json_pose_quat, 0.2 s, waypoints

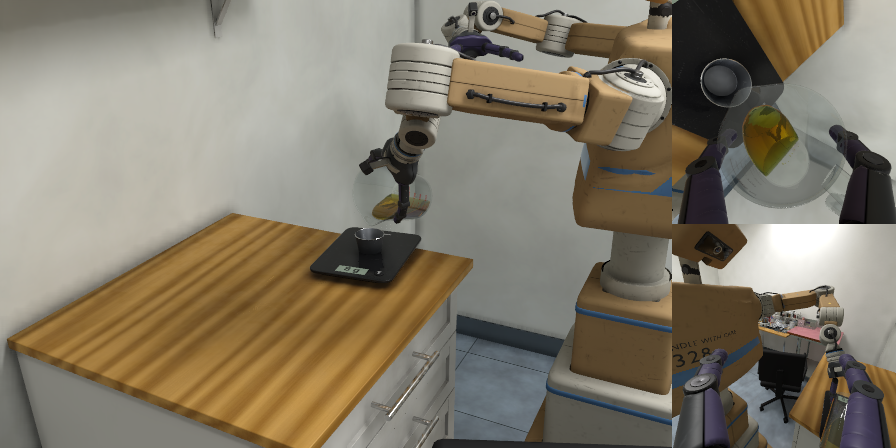R 350 -58 363, -53 85 -7, 85 53 3, 126, tips 0 -74 146, 0 74 147. L 473 147 127, 52 -42 -74, 66 -35 66, 109, tips 0 62 147, 0 -64 148. Camera -119 1306 612, 48 -78 -39, -86 -50 -5
{"right": {"position": [0.350, -0.058, 0.363], "rotation": [0.591, -0.345, -0.645, -0.340], "gripper": 0.126, "thumb": [0.000, -0.074, 0.146], "index": [0.000, 0.074, 0.147]}, "left": {"position": [0.473, 0.147, 0.127], "rotation": [0.334, 0.809, 0.465, 0.132], "gripper": 0.109, "thumb": [0.000, 0.062, 0.147], "index": [0.000, -0.064, 0.148]}}

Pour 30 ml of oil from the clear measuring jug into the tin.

{"left": {"position": [0.472, 0.147, 0.129], "rotation": [0.341, 0.806, 0.467, 0.125], "gripper": 0.094, "thumb": [0.000, 0.023, 0.146], "index": [0.000, -0.012, 0.147]}}
